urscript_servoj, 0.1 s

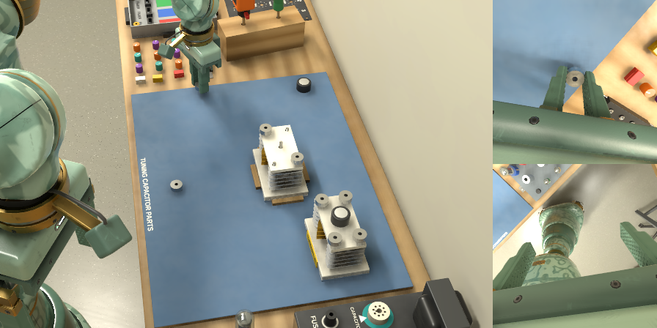R joints 137 47 -102 106 -101 127 -165, 385 -220 1308, -1 0 -100, 0 -100 0, 110. L joints 73 102 -110 108 96 -59 -105, 226 547 896, -1 0 -100, -77 64 0, 22. Torso joints 409. Base. Camera 663 -512 1864, -20 65 -73, 95 30 0
servoj([2.3872, 0.8131, -1.7756, 1.8442, -1.7674, 2.2097, -2.8878]) # right
rq_move(0) # right
servoj([1.2737, 1.7774, -1.9220, 1.8868, 1.6751, -1.0262, -1.8381]) # left
rq_move(205) # left
set_torso([0.409])
set_base([0.000, 0.000, 0.0000])

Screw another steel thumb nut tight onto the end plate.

servoj([2.3896, 0.8130, -1.7759, 1.8426, -1.7673, 2.2118, -2.8903]) # right
servoj([1.3390, 1.8422, -1.8427, 1.9668, 1.7500, -1.2046, -1.6687]) # left
rq_move(255) # left
set_torso([0.408])
